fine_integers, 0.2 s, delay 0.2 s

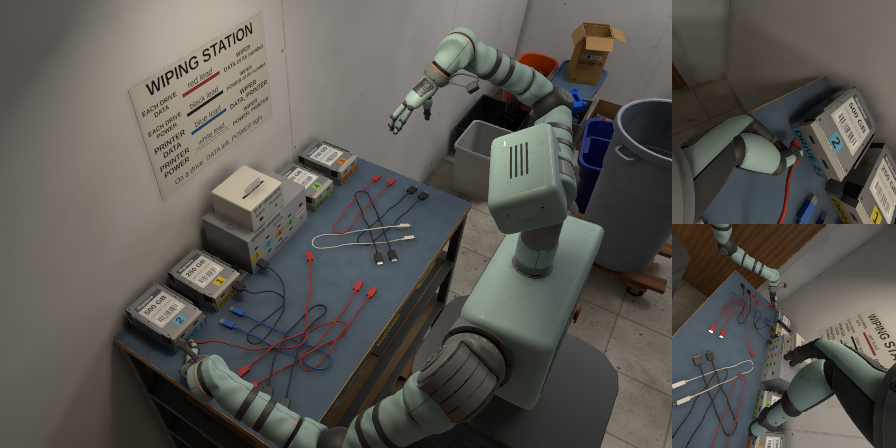R 420 -309 363, 16 -8 -98, 42 91 0, 81, tips 13 -10 103, 18 89 104, 3 90 105. L 610 320 44, 56 -78 -28, -36 -54 77, 0, tips 28 -38 102, 14 -42 104, 5 -37 55. Base. Camera -30 704 1132, 39 -58 -71, -84 -55 0
41999,-30852,36345,6382,28977,-590,8060,1269,-1037,10330,1782,8900,10427,342,8964,10528,61046,31980,4374,19537,-220,8624,0,2849,-3798,10151,1417,-4210,10449,549,-3696,5471,0,0,0

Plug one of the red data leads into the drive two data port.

41988,-30844,36348,6381,28981,-608,8060,1258,-1031,10331,1784,8896,10429,337,8961,10529,61292,32004,3929,17639,-1642,7981,0,1705,-5605,9274,1904,-1988,9172,549,-3792,5288,0,13,0
